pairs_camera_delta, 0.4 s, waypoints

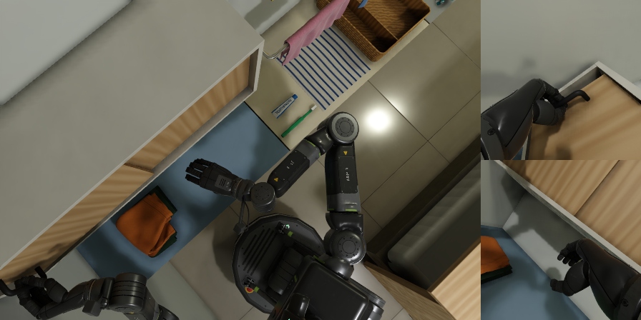R -128 56 956, -55 -12 82, -75 -37 -55, 44, tips 14 17 124, 21 76 125, 4 76 125, -13 77 122, -28 80 110. L -465 261 679, -81 -58 7, 59 -80 10, 0, tips 15 -48 121, 23 -54 125, 5 -53 123, -13 -51 121, -27 -63 109. Base. Camera 1179, 0 -12 -99

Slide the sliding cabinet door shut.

R: position x=+0 y=+0 z=+0 thumb thumb_x=+0 thumb_y=+0 thumb_z=+0 index index_x=+0 index_y=+0 index_z=+0 middle middle_x=+0 middle_y=-1 middle_z=+0 ring ring_x=+0 ring_y=+0 ring_z=+0 little little_x=+0 little_y=+0 little_z=+0 | L: position x=-16 y=+18 z=-2 rotation rx=+0.2 ry=-0.2 rz=-2.8 thumb thumb_x=+3 thumb_y=-21 thumb_z=-11 index index_x=-3 index_y=+15 index_z=-7 middle middle_x=+0 middle_y=+4 middle_z=-1 ring ring_x=+0 ring_y=+1 ring_z=+0 little little_x=+0 little_y=+3 little_z=+0 | base forward=+0 left=+0 turn_left=+0.0
